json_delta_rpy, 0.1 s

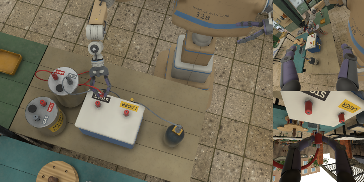R 555 -492 349, 75 23 -62, -26 97 5, 14, tips 0 -16 145, 0 14 146. L 262 77 632, 16 -89 -44, -89 6 -46, 126, tips 0 75 146, 0 -74 147. Base. Camera 1004 -257 1703, -35 -5 -94, -18 98 2

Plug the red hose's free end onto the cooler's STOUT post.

{"right": {"position": {"x": 4.9, "y": -10.2, "z": -4.2}, "grip": 0.00, "thumb": {"thumb_x": 0.0, "thumb_y": 2.2, "thumb_z": -2.3}, "index": {"index_x": 0.0, "index_y": -1.9, "index_z": -1.7}}}
